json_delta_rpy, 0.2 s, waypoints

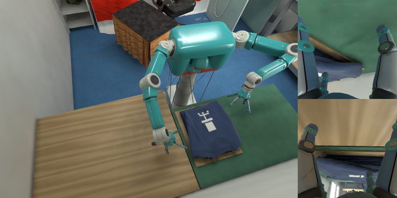R 608 -332 91, 0 41 -91, -76 59 27, 126, tips 0 -73 123, 96 0 109, 0 73 124, -94 0 111. L 433 189 85, 34 -24 -91, -15 94 -30, 126, tips 0 73 123, 91 0 113, 0 -73 123, -97 0 108. Base. Camera 871 -534 1132, -49 9 -86, 19 98 0

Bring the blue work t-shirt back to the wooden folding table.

{"right": {"position": {"x": 2.7, "y": -0.5, "z": -9.6}, "rotation": {"roll": 0.9, "pitch": 1.3, "yaw": -1.0}, "thumb": {"thumb_x": 0.0, "thumb_y": -0.1, "thumb_z": -0.1}, "index": {"index_x": 0.3, "index_y": 0.0, "index_z": -0.2}, "middle": {"middle_x": 0.0, "middle_y": -0.1, "middle_z": 0.1}, "ring": {"ring_x": -2.9, "ring_y": 0.0, "ring_z": -2.6}}, "left": {"position": {"x": 4.5, "y": 0.9, "z": -6.4}, "rotation": {"roll": -0.3, "pitch": -0.9, "yaw": 0.0}, "thumb": {"thumb_x": 0.0, "thumb_y": -0.4, "thumb_z": -0.1}, "index": {"index_x": 3.5, "index_y": 0.0, "index_z": -3.2}, "middle": {"middle_x": 0.0, "middle_y": 0.4, "middle_z": 0.2}, "ring": {"ring_x": 0.5, "ring_y": 0.0, "ring_z": 0.4}}, "base": {"forward": -0.1, "left": 0.0, "turn_left": 0.0}}
